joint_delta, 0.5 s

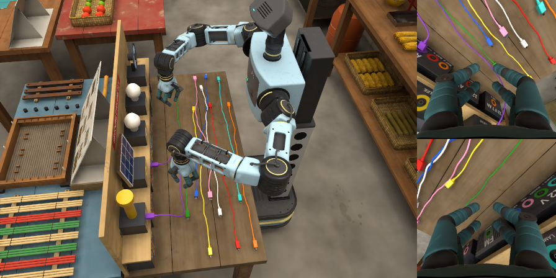R joints 72 32 -69 101 77 -103 19, 464 -104 134, 0 0 -100, 71 70 0, 21, tips 19 -19 131, 19 19 131, -19 19 131, -19 -19 131. L joints 123 77 -119 113 98 -90 -10, 418 351 176, -1 0 -100, -72 69 0, 21, tips 19 19 131, 19 -19 131, -19 -19 131, -19 18 131. Torso joints 652. Base. Camera 390 993 1229, -6 -61 -79, -100 10 0

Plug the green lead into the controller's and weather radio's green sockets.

R458618530572504511600501t500500500i500500500m500500500r500499500 L476561485524452517623501t500500500i500499500m500500500r500500500 B500500500
